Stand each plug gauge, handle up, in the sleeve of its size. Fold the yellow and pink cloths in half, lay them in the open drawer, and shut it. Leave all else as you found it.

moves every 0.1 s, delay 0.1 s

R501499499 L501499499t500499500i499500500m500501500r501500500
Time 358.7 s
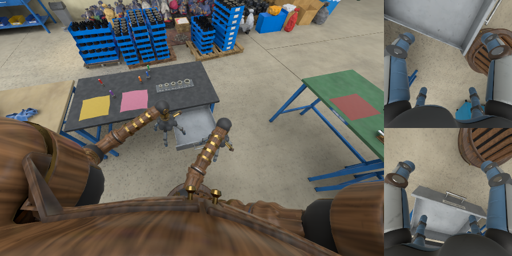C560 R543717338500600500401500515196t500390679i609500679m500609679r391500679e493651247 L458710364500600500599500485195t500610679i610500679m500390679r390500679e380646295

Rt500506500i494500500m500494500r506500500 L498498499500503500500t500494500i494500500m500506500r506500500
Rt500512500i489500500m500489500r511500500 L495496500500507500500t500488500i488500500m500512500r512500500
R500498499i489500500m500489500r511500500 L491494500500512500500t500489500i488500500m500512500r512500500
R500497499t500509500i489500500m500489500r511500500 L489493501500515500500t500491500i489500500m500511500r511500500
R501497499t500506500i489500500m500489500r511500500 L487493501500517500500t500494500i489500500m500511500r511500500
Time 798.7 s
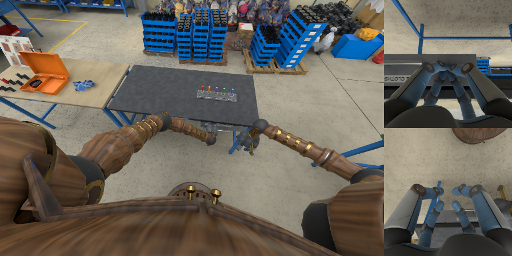C560 R591719337500600500441500581036t500472679i528500679m500528679r472500679e653618259 L540753399511565575423554465002t500511679i513502680m503489679r490498679e459634336

L500499505m501506497
L500499507
L500499508
L500500510i494500497m500505497r502496499
L499500500r501495499
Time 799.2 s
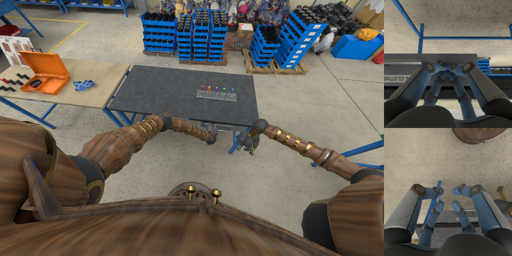C560 R591719338500600500441500581036t500472679i528500679m500528679r472500679e654618260 L541753400511565575423554465002t500512680i513503680m504491679r491500678e459634336

Lt500495497i494500497
hold
hold
Lm500505497
hold
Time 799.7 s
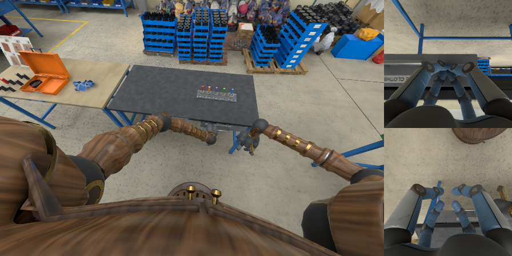C560 R591719337500600500441500581036t500472679i528500679m500528679r472500679e653618259 L540754399511565575423554465003t500512679i513503680m504490679r491499678e459634335

L499497498t500497498i495501497m500504497r501496499
L497492488501500500500t500503499i501501498m500497499r494496501
L495488476t500513499i510501499m500487500r484497501
L494484466t500516499i515501500m500482500r480498501e486496506
L493482461t500514500i513500501m499485501r484501501e487495506
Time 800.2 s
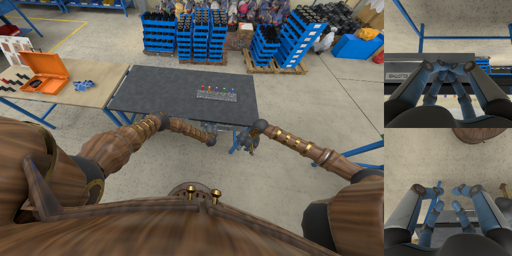C560 R591719337500600500441500581036t500472679i528500679m500528679r472500679e653618259 L539751394511564576423554465009t500516678i515503678m504487678r486496678e455634336

L493482460t500506501i507499501m499492501r492502501e488498503
L494484464501500500500t500501501m498498501r499502501e490500501
L496487472t500498500i500498500r502502500e494500500
L496492481t500498500i499498500m499501500e497500500
L498496490m499501500r502501500
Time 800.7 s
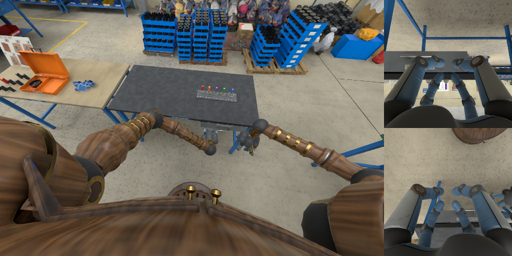C560 R591719337500600500441500581036t500472679i528500679m500528679r472500679e654618259 L537742375512564576423554466036t500528679i527502679m502473679r471497679e448632339

Lt500499500m499501500r502501500
Lt500499500m499501500
hold
Lt500499500
Li499499500m500501500r501501500
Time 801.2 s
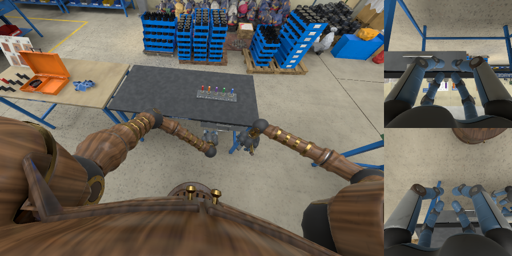C560 R591719337500600500441500581036t500472679i528500679m500528679r472500679e653618259 L536741373512564576423554466032t500526679i526501679m501474679r474499679e448632339

Lt500499500m499501500
hold
hold
hold
hold
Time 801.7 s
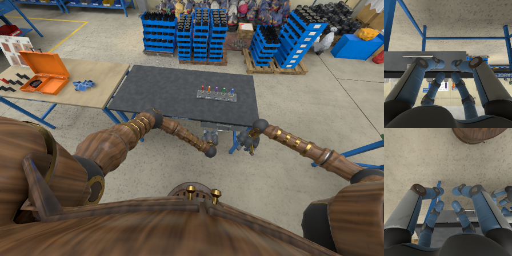C560 R591719337500600500441500581036t500472679i528500679m500528679r472500679e653618259 L536741373512564576423554466030t500525679i525500679m500475679r475500679e448632339

done
